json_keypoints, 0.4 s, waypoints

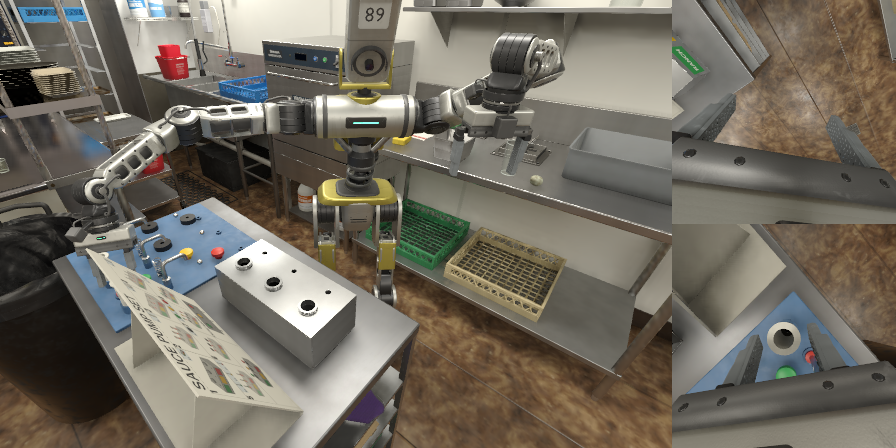R 462 -619 111, 33 9 -94, 26 -96 0, 55. L 452 199 372, 0 0 -100, 0 100 0, 110. Base. Camera 1055 -130 646, -83 4 -55, 5 100 0
{"right": {"points": [422.4, -629.9, 223.6, 452.5, -583.0, 110.9, 472.3, -655.7, 111.1]}, "left": {"points": [452.0, 198.8, 492.2, 451.9, 263.7, 372.1, 452.0, 133.7, 372.2]}, "base": [0.0, 0.0, 0.000]}

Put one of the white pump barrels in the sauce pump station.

{"right": {"points": [422.5, -630.0, 226.6, 459.8, -609.8, 113.9, 465.1, -629.0, 114.0]}}
